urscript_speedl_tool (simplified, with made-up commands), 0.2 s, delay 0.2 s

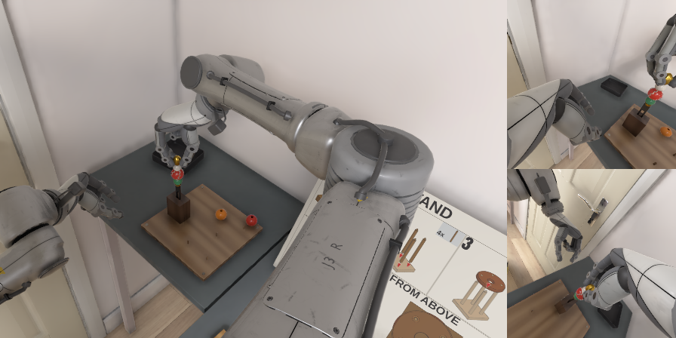R -102 552 626, 0 100 1, -97 0 26, 7, tips 17 39 134, 26 62 135, 7 62 135, -11 47 60. L -228 647 573, 61 75 27, 40 0 -92, 15, tips 15 -29 135, 17 -72 135, 7 -47 80, -11 -44 71. Base. Camera 737, 7 67 74, 99 -10 0

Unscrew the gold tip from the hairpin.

right: speedl(in_tool([-0.003, 0.009, -0.003, -0.02, 0.01, -0.27]), a=5)
right: rq_move(238)
right: set_thumb([0.002, -0.028, 0.012])
right: set_index([0.002, 0.022, 0.007])
right: set_middle([-0.002, 0.018, 0.008])
right: set_ring([0.000, 0.000, 0.000])
left: speedl(in_tool([-0.003, -0.003, -0.001, 0.00, 0.00, 0.00]), a=5)
left: rq_move(218)
left: set_thumb([0.000, 0.000, 0.000])
left: set_index([0.000, 0.000, 0.000])
left: set_middle([0.000, 0.000, 0.000])
left: set_ring([0.000, 0.000, 0.000])
set_base([0.000, 0.000, 0.00])
